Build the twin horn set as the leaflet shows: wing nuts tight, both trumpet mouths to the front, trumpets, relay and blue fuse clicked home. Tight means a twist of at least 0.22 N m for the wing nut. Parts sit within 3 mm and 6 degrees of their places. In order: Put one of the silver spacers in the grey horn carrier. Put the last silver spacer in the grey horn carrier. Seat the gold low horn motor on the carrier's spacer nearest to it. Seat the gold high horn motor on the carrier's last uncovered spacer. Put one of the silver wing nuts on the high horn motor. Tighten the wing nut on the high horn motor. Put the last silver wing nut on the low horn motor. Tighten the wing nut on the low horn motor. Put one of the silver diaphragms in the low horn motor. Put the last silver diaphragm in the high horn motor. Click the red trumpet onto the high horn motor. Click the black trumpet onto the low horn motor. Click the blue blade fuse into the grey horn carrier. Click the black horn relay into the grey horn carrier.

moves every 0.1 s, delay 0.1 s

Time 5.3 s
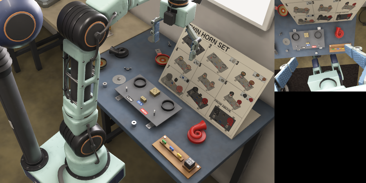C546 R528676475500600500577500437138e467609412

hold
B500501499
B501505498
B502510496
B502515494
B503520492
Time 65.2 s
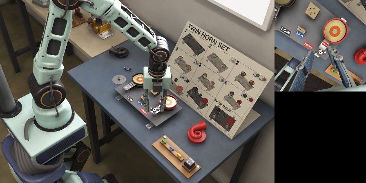C546 R515742469499600500597501523045e451613461

R500500500500440500460
R500500500500440500460
R500500500500444500460
R500500500501465500465
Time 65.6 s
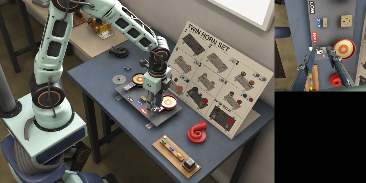C546 R515742469499600500542501591029e451613458

hold
R500500500500499500500
hold
hold
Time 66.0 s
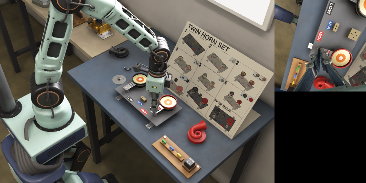C546 R515742469499600500523500597003e451613458

hold
R500500500500525500500
R500500500500550500500
R500500500499559500500e497500510
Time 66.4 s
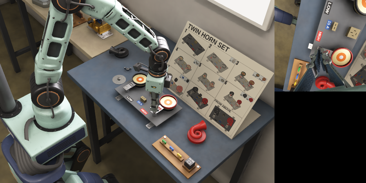C546 R515742469499600500547500588003e451613459

R500500499499559500500
R500500499499560500500
R499500499499561500500
R499500499499561500500
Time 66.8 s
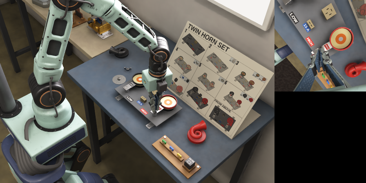C546 R515742469499600500598501520003e450613462

R499500499499560500500
R499500499499559501500
R499500499499560501500
R499500499499561501500
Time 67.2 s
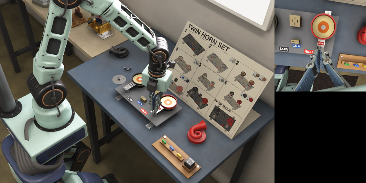C546 R515742469499600500576501435003e450613465

R498500500499560501500e499502513
R498500500500560501500
R498500500500561501500
R498500500500560501500
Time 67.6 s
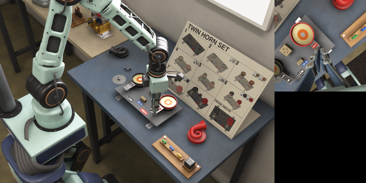C546 R515742469500600500497500400003e449614470

R498500500500560501500
R498500501500560501500e500504518
R498500501500560501500
R498500501500560502500
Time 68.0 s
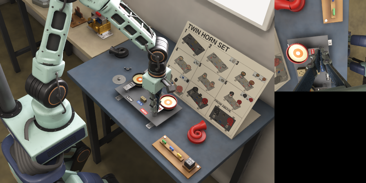C546 R515742469500600500420500440003e448615477

R498500501500560501500
R499500501500560501500
R499500501500560501500
R499500501500560500500e498512527
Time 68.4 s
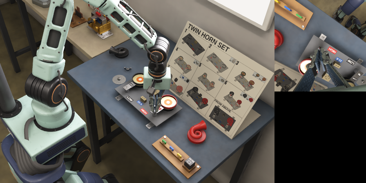C546 R515742469499600500403499525003e448618485

R499500501500560500500
R499500501500561500500
R499500501499560500500
R499500501499560501500
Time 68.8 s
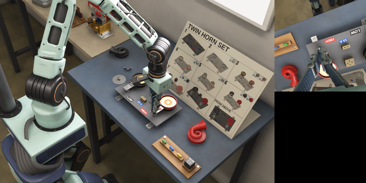C546 R515742469499600500460499592003e447625498

R500500501500551501539
R500500501500510501500
R500500500499466501500
R500500499500444500500
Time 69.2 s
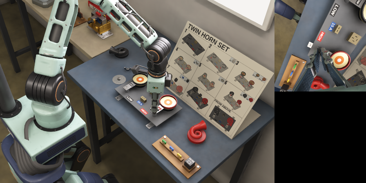C546 R515742469499600500498500600019e447627501

R500500499500440500500
R500500499500440500500
R500500500501440500500
R500500500501440500500
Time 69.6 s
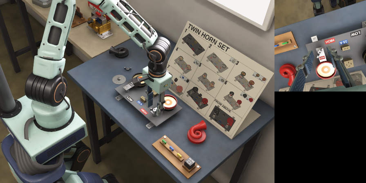C546 R515742469498600500421499561045e448620488

R500500500500441499500
R500500500500440499500
R500500500501440500500
R500500500501441500500
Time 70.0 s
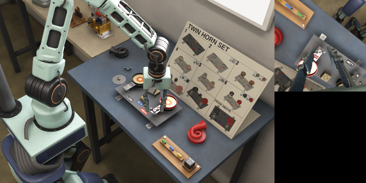C546 R515742469499600500403499476045e449616478

R501499500500440500500
R500499500500440500500
R500500500500441500500
R500500500501440500500
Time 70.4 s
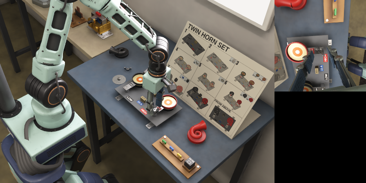C546 R515742469499600500458499409045e449614471

R500500500501440500500
R500500499500441500500e501500493
R500500500500441500500
R500500501500439500500
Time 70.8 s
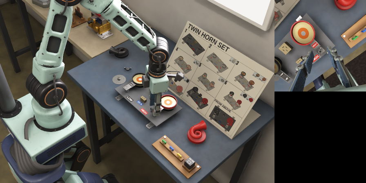C546 R515742469499600500545500411045e450614467

R500500499500441500500
R500500500500440500500
R500500500501440500500
R500500500501440500500
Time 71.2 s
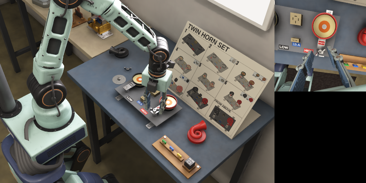C546 R515742469499600500598501479045e450613463

R500500500500441500500
R500500500500440500500
R500500500500440500460
R500500499501440500460
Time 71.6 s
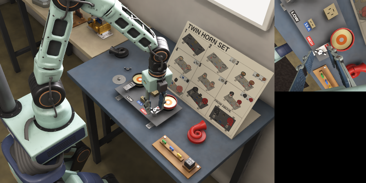C546 R515742469499600500578501563045e451613460

R500500500501444500460
R500500500500465500461
R500500500500487500500
hold
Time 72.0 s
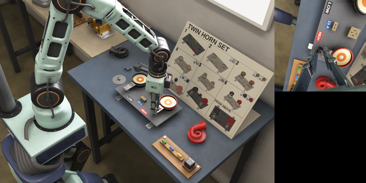C546 R515742469499600500523501597007e452613458

hold
hold
hold
R499500500500525500500
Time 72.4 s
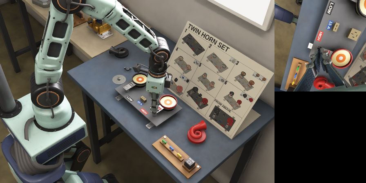C546 R515742469499600500523500597003e452613458

R499500500499550500500
R500500500499559500500
R499500500499560500500e498500510
R499500499499561500500
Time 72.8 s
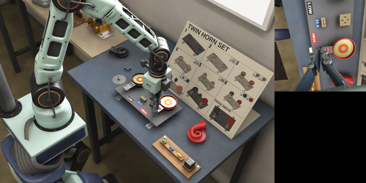C546 R515742469499600500580501560003e451613461

R499500499499560500500
R499500499499559500500
R499500500499560501500
R499500500499561501500
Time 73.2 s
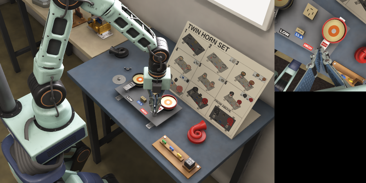C546 R515742469499600500597501475003e450613464

R499500500499560501500
R499500500499559501500
R499500500500559501500e498502513
R499500500500561501500
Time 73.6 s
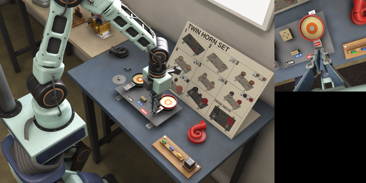C546 R515742469500600500540501409003e450614468

R498500500499560501500
R498500500499560501500
R498500500500559501500
R498500500500561501500
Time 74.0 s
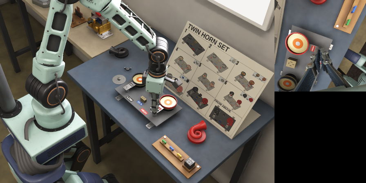C546 R515742469500600500454500411003e449615473

R499500501500561501500
R499500501500560501500
R499500501500559501500e499507521
R499500501500560501500
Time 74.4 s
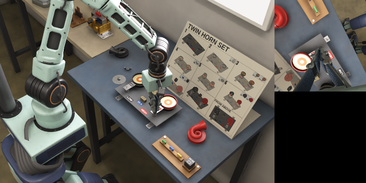C546 R515742469499600499402499481003e448617480

R499500501500561500500
R499500501500561500500
R499500501500559500500e499514529
R499500501500560500500
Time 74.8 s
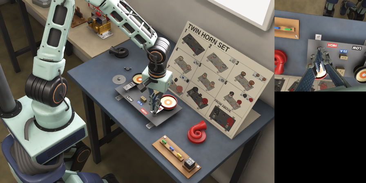C546 R515742469499600500424499565003e448621491

R499500501499560500500
R499500501500560501500
R499500501500553501539
R499500501499510501500
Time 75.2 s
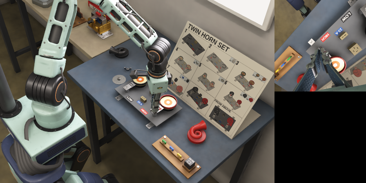C546 R515742469499600501502499600003e447629503

R500500500499465500500
R501500499500444500500
R500500499501441500500
R500500500500440500500
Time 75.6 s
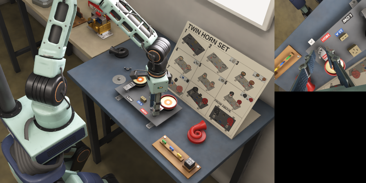C546 R515742469499600500455499589045e448623494

R500500500500440500500
R500500500500439500500
R501500499501441500500
R500500500501441500500
